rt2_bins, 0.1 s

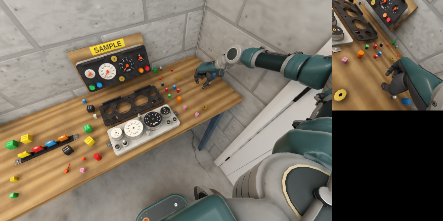R 527 -426 68, 0 1 -100, 88 48 1, 11, tips 15 28 125, 15 65 125, 7 44 75, -10 40 66, -21 39 59. Base. Camera 118 -37 600, 52 -24 -82, -43 -90 0

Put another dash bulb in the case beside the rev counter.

0 131 119 123 128 128 128 224 128 128 128 128 128 128 128 128 128 128 128 128 128 128 128 128 128 128
